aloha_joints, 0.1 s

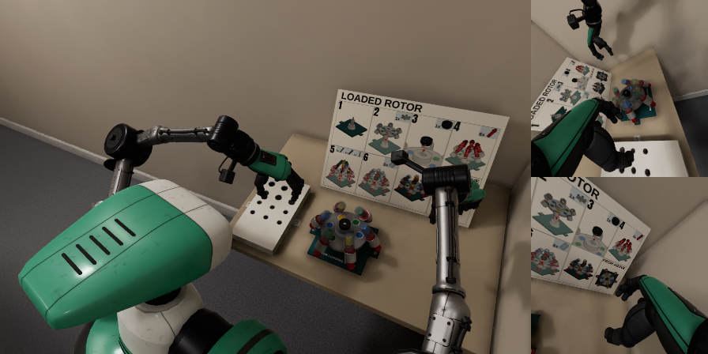R joints -10 126 43 88 99 -65 37, 647 -353 147, 0 -1 -100, 98 -20 0, 59, tips 15 10 124, 24 83 126, 6 83 125, -10 40 66, -21 39 59. L joints 133 38 -79 111 101 -72 22, 480 -14 144, 0 0 -100, -56 83 0, 59, tips 15 -10 124, 23 -84 125, 6 -84 125, -10 -40 66, -21 -39 60. Torso joints 81. Base. Camera 85 -391 806, 47 49 -73, 62 -78 -12
[2.314, 0.671, -1.371, 1.940, 1.764, -1.253, 0.391, 0.62, 0.015, -0.010, 0.124, 0.023, -0.084, 0.125, 0.006, -0.084, 0.125, -0.010, -0.040, 0.066, -0.021, -0.039, 0.060, -0.175, 2.205, 0.751, 1.531, 1.723, -1.143, 0.641, 0.61, 0.015, 0.010, 0.124, 0.024, 0.083, 0.126, 0.006, 0.083, 0.125, -0.010, 0.040, 0.066, -0.021, 0.039, 0.059, 0.081, 0.000, 0.000, 0.000]

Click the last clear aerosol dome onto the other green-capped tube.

done
